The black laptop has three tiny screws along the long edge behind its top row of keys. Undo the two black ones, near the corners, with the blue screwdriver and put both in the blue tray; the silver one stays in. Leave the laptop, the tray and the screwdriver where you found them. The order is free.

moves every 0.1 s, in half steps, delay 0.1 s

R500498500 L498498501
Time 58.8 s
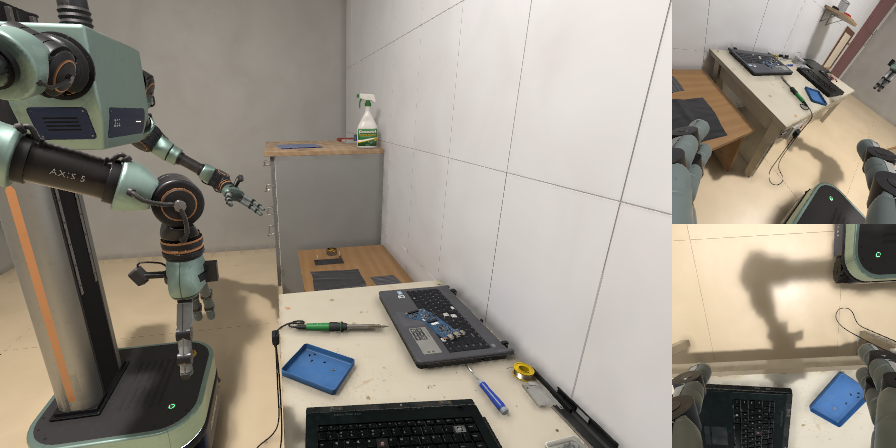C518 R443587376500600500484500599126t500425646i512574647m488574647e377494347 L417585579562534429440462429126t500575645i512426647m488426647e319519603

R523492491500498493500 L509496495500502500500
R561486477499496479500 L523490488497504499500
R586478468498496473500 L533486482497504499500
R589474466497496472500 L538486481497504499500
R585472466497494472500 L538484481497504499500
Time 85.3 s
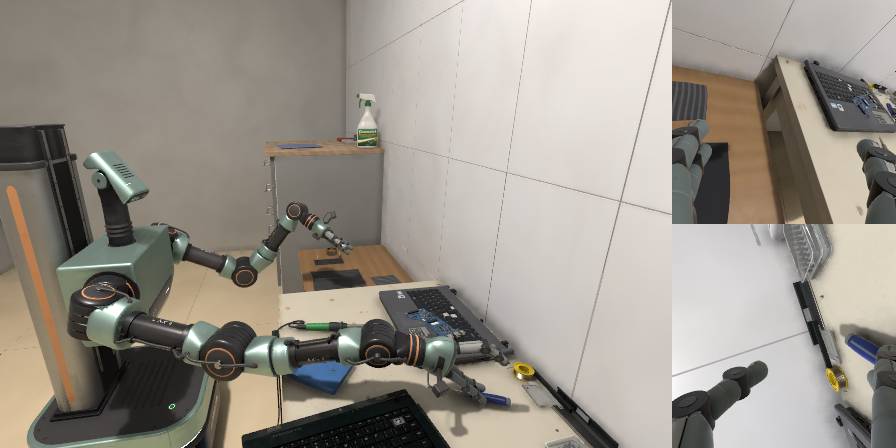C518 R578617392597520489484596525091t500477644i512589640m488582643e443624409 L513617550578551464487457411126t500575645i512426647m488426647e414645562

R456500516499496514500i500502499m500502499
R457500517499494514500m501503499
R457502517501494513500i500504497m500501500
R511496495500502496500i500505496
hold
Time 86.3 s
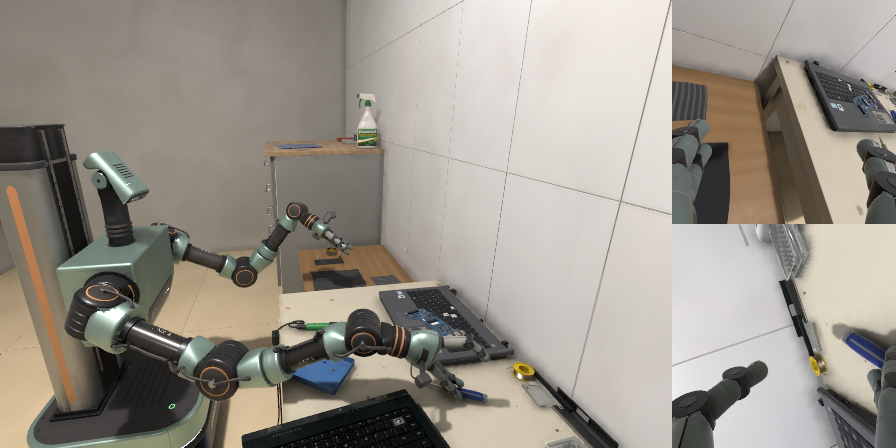C518 R571617394596527491476594524093t500477644i512592638m488582643e441630408 L513617550578551464487457411126t500575645i512426647m488426647e414645562

R462500514501498513500
R457500517501498513500
R455500518501498513500
R455500518501498513500i500504497
R455500518501496513500
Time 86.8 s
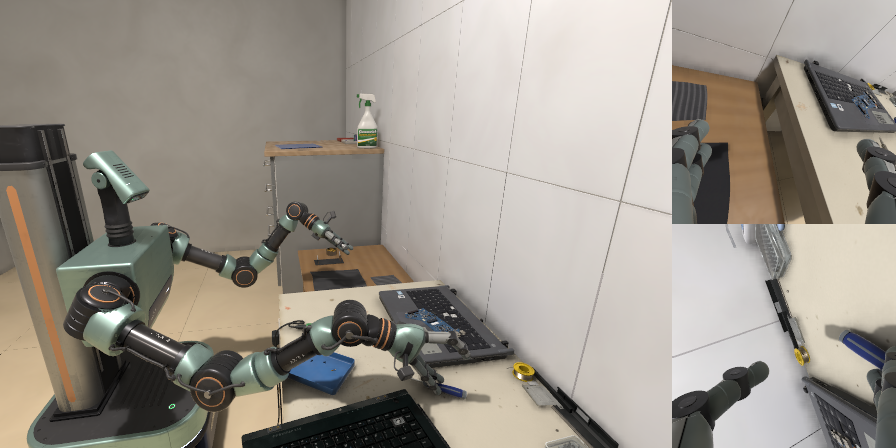C518 R561618398593537493465590525092t500478643i512592638m488582643e438637406 L513617550578551464487457411126t500575645i512426647m488426647e414645562

R455502518499496514500i500504497
R455502518499498514500
R457502517501500513500
R462500514501500513500
R479500508
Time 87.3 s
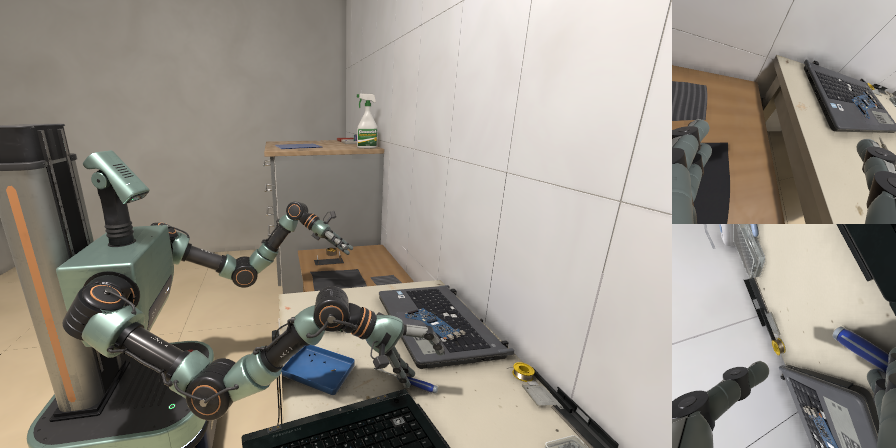C518 R550619403588547495455586525093t500478643i512594637m488582643e436640405 L513617550578551464487457411126t500575645i512426647m488426647e414645562

hold
Ri500502497
hold
R496498505
R484498517i500504496
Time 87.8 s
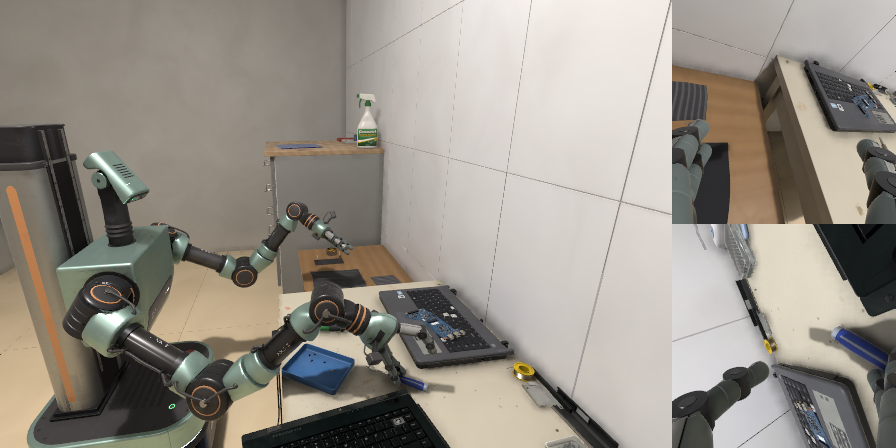C518 R547620404586551495452584525092t500478643i512594636m488582643e436640406 L513617550578551464487457411126t500575645i512426647m488426647e414645562

R477498528i500506495
R475498532i500507494
R475500532i500507494
R474500530i500506495
R479500527
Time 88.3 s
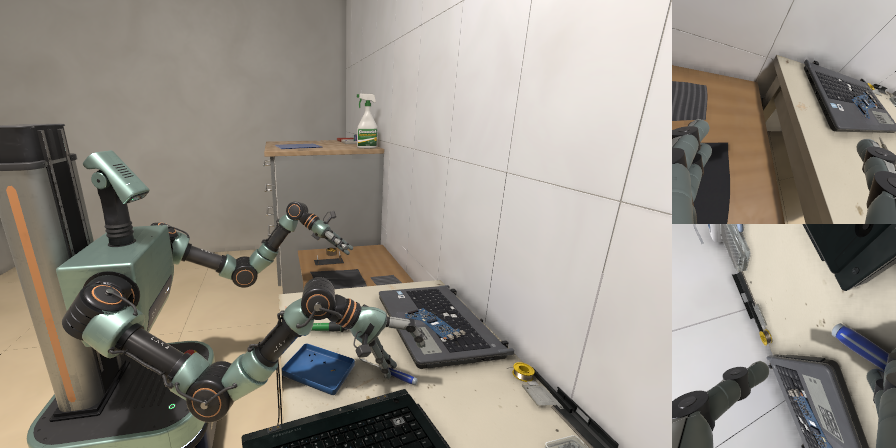C518 R542620412586550495452584525093t500478643i512595636m488582643e434645410 L513617550578551464487457411126t500575645i512426647m488426647e414645562

R488502515
hold
hold
hold
R500496500 L500492500
R500484500e500484500 L500482500e500484500
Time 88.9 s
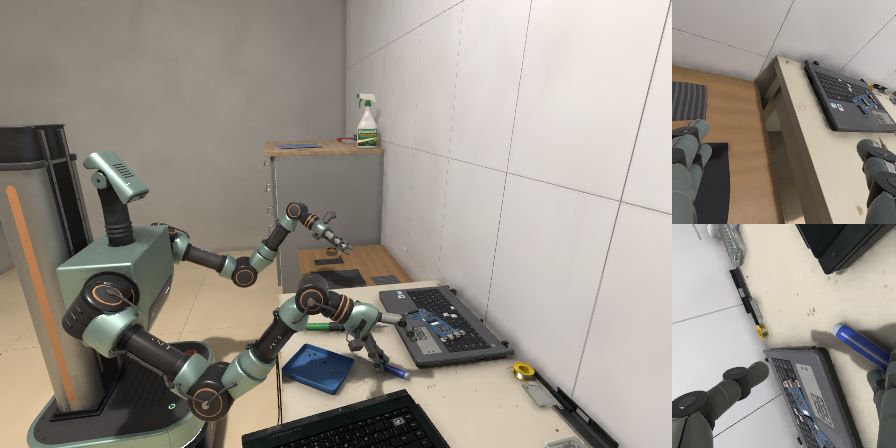C518 R540620414586551495452584525093t500478643i512595636m488582643e434646411 L513617550578551464487457411126t500575645i512426647m488426647e414645562

R498468501e497470499 L497468499e499468498
R497452499e500456500 L496454500e500458500
R499446498e503454501 L498448501e503452501
R500448500e504452502 L500448500e504452500
R498450501e503454501 L497450499e502454499
